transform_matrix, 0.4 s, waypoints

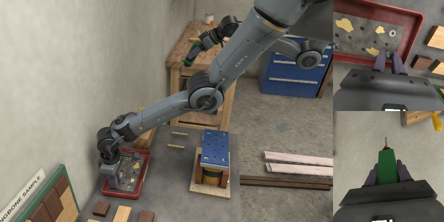R 532 -14 1190, 68 32 -66, -43 90 0, 46. L 407 535 850, 0 -1 -100, -61 79 -1, 22. Base. Camera -162 805 1564, 61 -57 -55, -69 -73 0
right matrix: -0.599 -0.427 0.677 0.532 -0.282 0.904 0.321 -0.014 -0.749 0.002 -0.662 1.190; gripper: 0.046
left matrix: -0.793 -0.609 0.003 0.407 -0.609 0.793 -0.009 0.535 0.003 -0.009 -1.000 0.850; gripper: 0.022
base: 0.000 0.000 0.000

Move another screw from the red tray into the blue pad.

right matrix: -0.598 -0.427 0.678 0.532 -0.281 0.904 0.321 -0.014 -0.750 0.001 -0.661 1.191; gripper: 0.036
left matrix: -0.792 -0.610 0.006 0.407 -0.610 0.792 0.007 0.535 -0.009 0.001 -1.000 0.851; gripper: 0.000
base: 0.000 0.000 -0.001
